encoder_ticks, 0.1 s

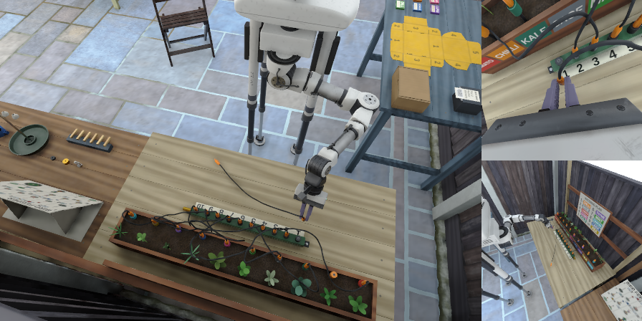R joints -88 83 89 115 -68 -66 -19, 744 225 118, 53 1 -85, -16 -98 -12, 12. Torso joints 650. Base. Camera 1146 114 1151, -48 -16 -86, -29 96 -2
1050,2992,3063,3360,1279,1301,1828,12,650,0,0,2048

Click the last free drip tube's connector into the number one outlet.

1078,2939,3065,3311,1335,1347,1777,0,653,0,0,2048
